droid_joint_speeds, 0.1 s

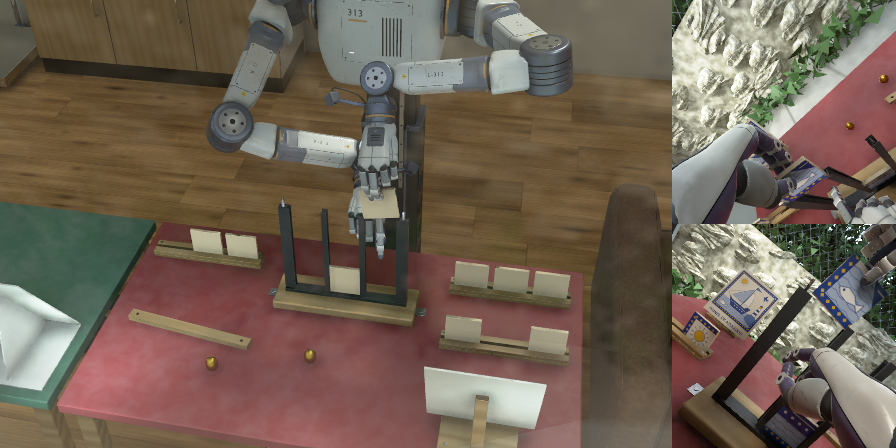R joints 60 14 -115 110 -15 -91 108, 452 54 131, 49 9 -87, 85 16 50, 0, tips 33 78 95, 29 110 121, 5 41 64, -10 37 59, -22 37 54. L joints 101 29 -102 121 55 -89 92, 500 69 329, 4 14 -99, -100 1 -4, 3, tips 15 -38 124, 23 -57 126, 6 -55 126, -10 -43 56, -22 -41 51. Torso joints 823. Base. Camera 1880 337 1419, -74 -19 -64, -22 97 -4

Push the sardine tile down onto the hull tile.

[0.00, 0.00, 0.00, 0.00, 0.00, 0.00, 0.00, 1.00, 0.000, 0.000, 0.000, 0.000, 0.000, 0.000, 0.000, 0.000, 0.000, 0.000, 0.000, 0.000, 0.000, 0.000, 0.000, 0.00, 0.00, -0.09, -0.01, -0.04, 0.07, 0.04, 1.00, 0.000, 0.000, 0.000, 0.000, 0.000, 0.000, 0.000, 0.000, 0.000, 0.000, 0.000, 0.000, 0.000, 0.000, 0.000, -0.001, 0.000, 0.000, 0.00]
